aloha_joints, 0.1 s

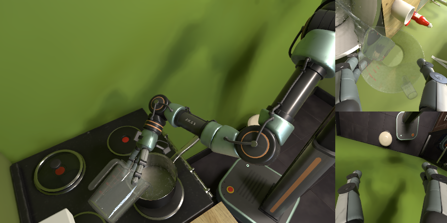R joints 19 147 126 -32 79 109, 314 -324 1455, 0 0 -100, 0 100 0, 126, tips 0 -75 146, 12 74 147, -12 74 147. L joints -9 51 91 -12 -101 -45, 326 712 1099, -24 88 -41, -59 20 78, 112, tips 0 67 146, 12 -63 147, -12 -62 147. Torso joints 913. Camera 24 893 1763, 44 -51 -74, -76 -65 0
[-0.149, 0.891, 1.592, -0.215, -1.767, -0.779, 0.89, 0.000, 0.067, 0.146, 0.012, -0.063, 0.147, -0.012, -0.062, 0.147, 0.336, 2.562, 2.192, -0.555, 1.378, 1.901, 1.00, 0.000, -0.075, 0.146, 0.012, 0.074, 0.147, -0.012, 0.074, 0.147, 0.913]

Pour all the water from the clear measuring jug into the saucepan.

[-0.140, 0.838, 1.584, -0.331, -1.776, -0.792, 0.77, 0.000, 0.050, 0.149, 0.012, -0.037, 0.150, -0.012, -0.038, 0.149, 0.337, 2.558, 2.192, -0.558, 1.380, 1.904, 1.00, 0.000, -0.075, 0.146, 0.012, 0.074, 0.147, -0.012, 0.074, 0.147, 0.913]
